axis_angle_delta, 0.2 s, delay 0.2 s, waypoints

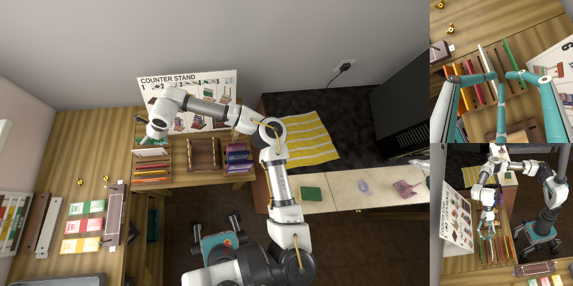R 654 201 144, 14 42 -90, 51 -81 -30, 19, tips 0 -16 199, 14 8 200, -14 8 200. Camera 288 -16 891, 36 -8 -93, -23 -97 0

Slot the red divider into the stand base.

position: -1.4 0.2 -0.1; rotation: 0.09 0.48 -0.87 19.9; gripper: 1.9; thumb: 0.0 0.0 0.0; index: 0.0 0.0 -0.1; middle: -0.1 0.0 0.0
